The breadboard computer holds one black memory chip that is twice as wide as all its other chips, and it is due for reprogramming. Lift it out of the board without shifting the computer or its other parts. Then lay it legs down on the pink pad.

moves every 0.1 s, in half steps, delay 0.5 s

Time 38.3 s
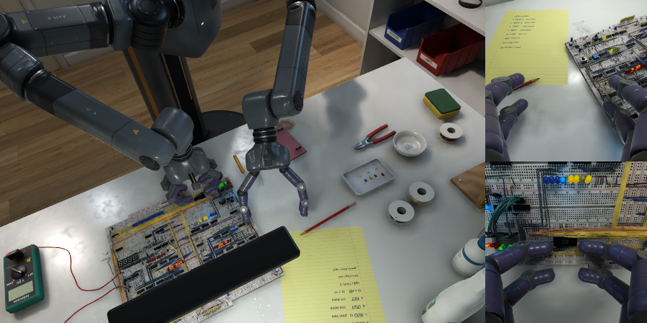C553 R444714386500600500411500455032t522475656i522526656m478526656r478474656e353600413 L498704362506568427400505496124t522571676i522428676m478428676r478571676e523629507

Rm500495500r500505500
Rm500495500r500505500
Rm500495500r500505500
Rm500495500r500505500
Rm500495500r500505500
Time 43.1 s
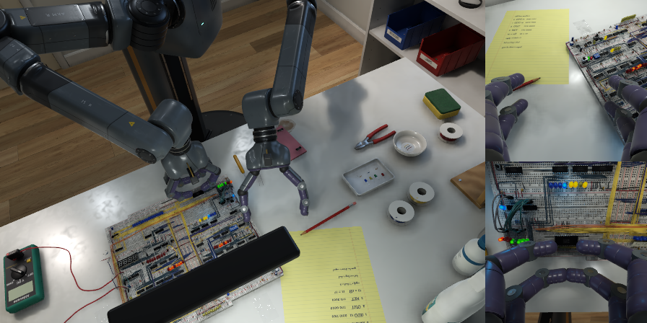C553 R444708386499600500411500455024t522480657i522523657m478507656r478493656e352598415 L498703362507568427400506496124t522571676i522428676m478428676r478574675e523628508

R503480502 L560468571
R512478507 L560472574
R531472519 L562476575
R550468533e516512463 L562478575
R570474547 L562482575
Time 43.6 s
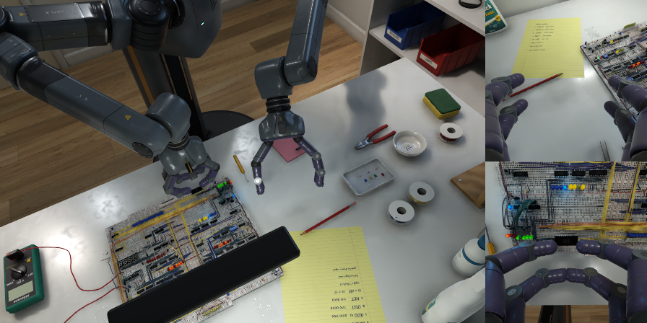C553 R444703386500600500411500455024t522480657i522523657m478507656r478493656e351598418 L510690376508568427400507495124t522572676i522428676m478428676r478573675e535618522

R580482553 L561484577
R585490556 L560486579
R588494556 L560486579
R588500556e584550413 L559488580e508504587
R585506556 L559490580e501506587
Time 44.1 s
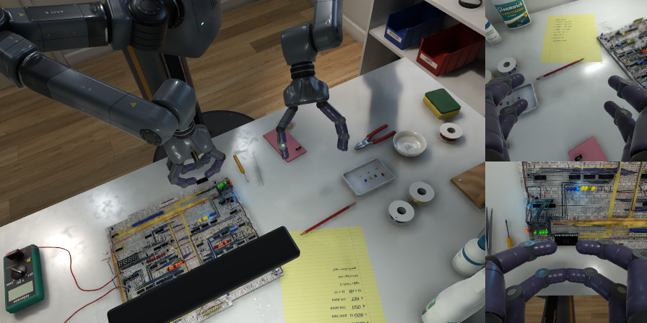C553 R450696390500600500411500455024t522479658i522522657m478507656r478493656e352599414 L526682396508568427400507495124t522572676i522428676m478428676r478573675e545614544

R583510555 L555492578e497514585
R582514554 L553494579e493516585
R581518552 L552494581
R578522552 L549494581
R571528548 L541496579
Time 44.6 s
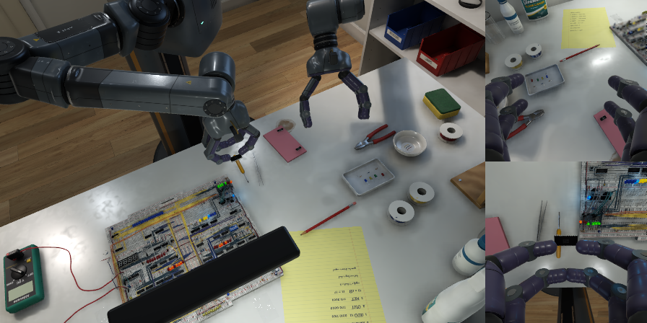C553 R474693405499600500411499455024t522479658i522522657m478507656r478493656e371607391 L543678417508568427400507496124t522572676i522428676m478428676r478573675e549615569

R562530540 L539498575
R547528531 L531498564
R533526523 L523498551
R519522514e527524502 L512500533
R509516508e511518502 L508500521
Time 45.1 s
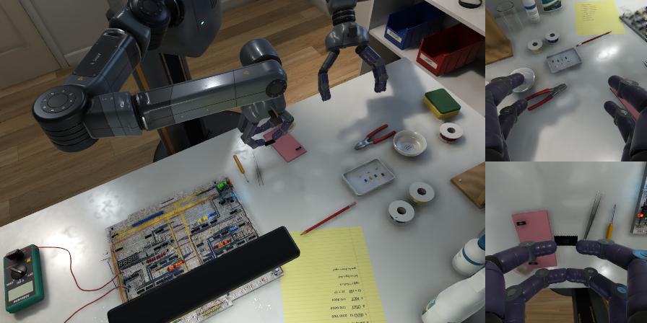C553 R496697419499600500411499455024t522479658i522522656m478507656r478493656e401626375 L557676439508568427400507496124t522572676i522428676m478428676r478573675e547619592

R503508502 L504500509
hold
L500500500
R500500500
Rt500515491i500481489
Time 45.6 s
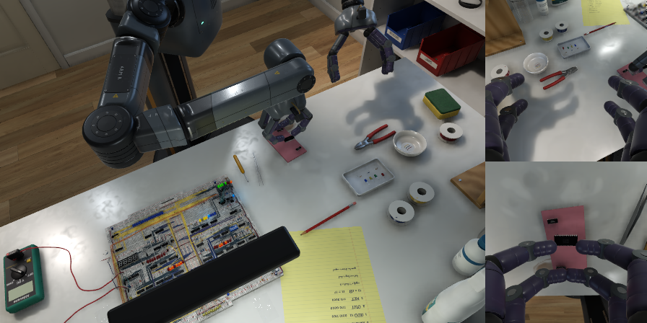C553 R509705427499600500411499455024t522479658i522522656m478507656r478493656e418638373 L565675455508568427400507496124t522572676i522428676m478428676r478573675e542623607

R500504500
R501510498
R501520498
R499528497499500497500
R498524499
R499516502
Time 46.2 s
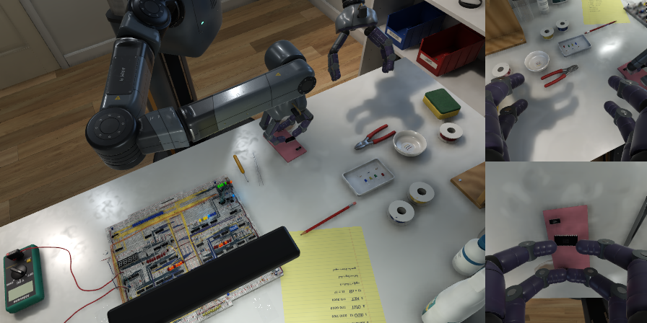C553 R509706427500600500411500455024t522479658i522522656m478507656r478493656e418639373 L565675456508568427400507496124t522572676i522428676m478428676r478573675e541623608

R500512500500502500500
R500510500
R500508500
R500506500
R500504500
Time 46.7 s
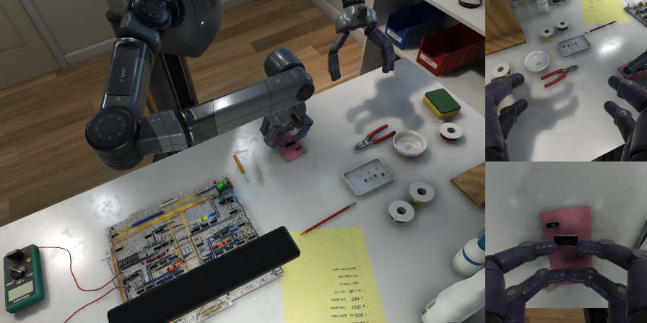C553 R509712427501600500411500455024t522479658i522522656m478507656r478493656e418640373 L565675456508568427400507496124t522572676i522428676m478428676r478573675e541623608

hold
hold
Rt500509494i500488494m500488493r500512493
Rt500502499i500498499m500498499r500502499
Rt500499500i500501500m500501500r500499500
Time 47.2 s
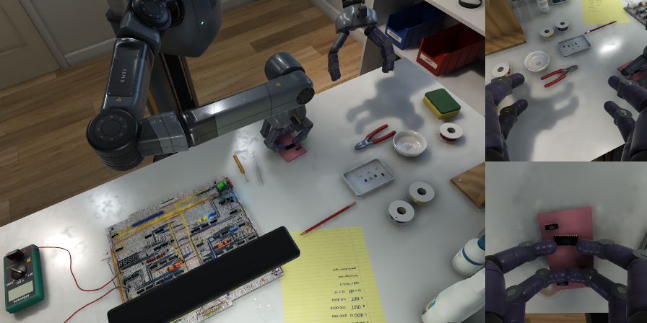C553 R509714427501600500410501456024t522479658i522522656m478507656r478493656e418641373 L565675456508568427400507496124t522572676i522428676m478428676r478573675e541623608

Rt500497500i500502500m500503500r500497500
Rt500495501i500504500m500503500r500497500
Rt500494500i500506500m500508500r500492500
Rt500491499i500511502m500518500r500482500
Rt500496499i500507499m500517499r500483499
Rt500499499i500502499
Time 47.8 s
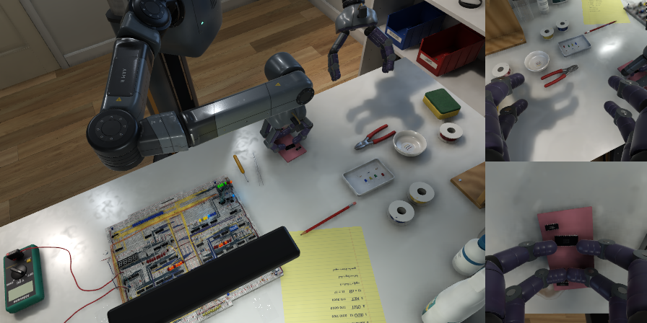C553 R509714427501600500410501456024t522479657i522523657m478508657r478492657e418641373 L565675456508568427400507496124t522572676i522428676m478428676r478573675e541623608

Rt500502499i500496498
Ri500495499
Ri500496500
R499498502
R499492502
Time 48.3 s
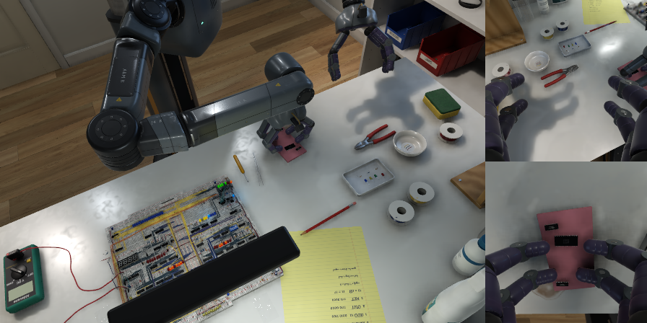C553 R509714427501600500410500456043t522470657i522533657m478525656r478475656e418641373 L565675456508568427400507496124t522572676i522428676m478428676r478573675e541623608

R500480500
R498466499
R497452498t500495500i500505500m500505500r500495500
R493436496
R488428493t500496500m500504500
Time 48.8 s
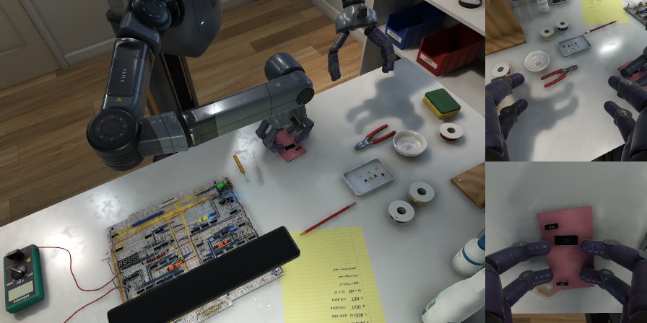C553 R509714427501600500410500456036t522472656i522528656m478528656r478472656e418641373 L565675456508568427400507496124t522572676i522428676m478428676r478573675e541623608

R483426490
R481430489
R480438488
R481452489
R486468492
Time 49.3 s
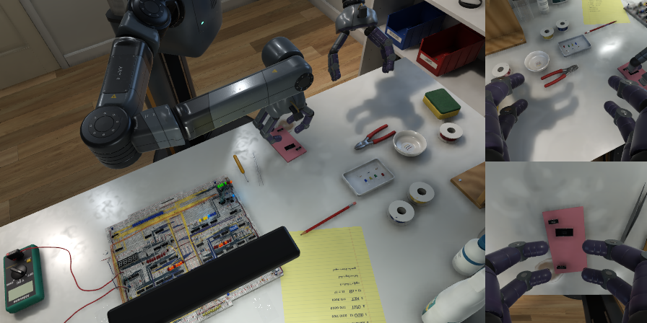C553 R508701426501600500410501456044t522468656i522531656m478532656r478468656e416638373 L565675456508568427400507496124t522572676i522428676m478428676r478573675e541623608

R491482495
R497492498
hold
hold
hold
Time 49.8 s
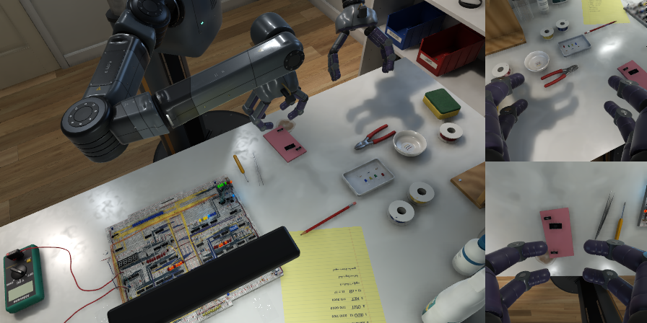C553 R503684423501600500410501456046t522467656i522532656m478533656r478467656e410631373 L565675456508568427400507496124t522572676i522428676m478428676r478573675e541623608

hold
hold
hold
hold
hold
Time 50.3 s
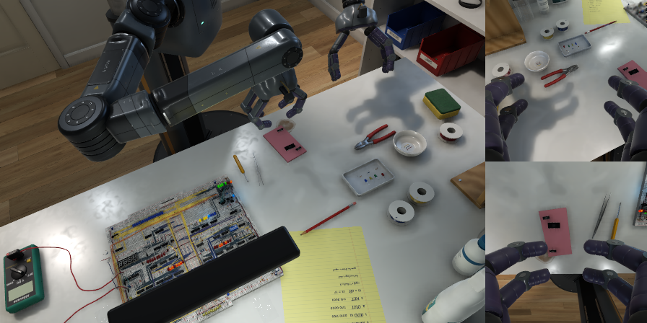C553 R502683423501600500410500456046t522467656i522532656m478533656r478467656e409630373 L565675456508568427400507496124t522572676i522428676m478428676r478573675e541623608

hold
hold
hold
hold
hold
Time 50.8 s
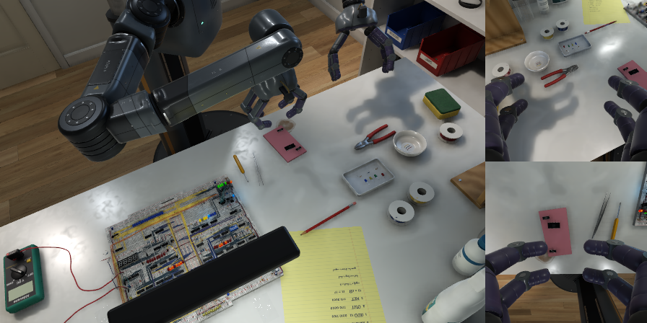C553 R502683423501600500410500456046t522467656i522532656m478533656r478467656e409630373 L565675456508568427400507496124t522572676i522428676m478428676r478573675e541623608

done
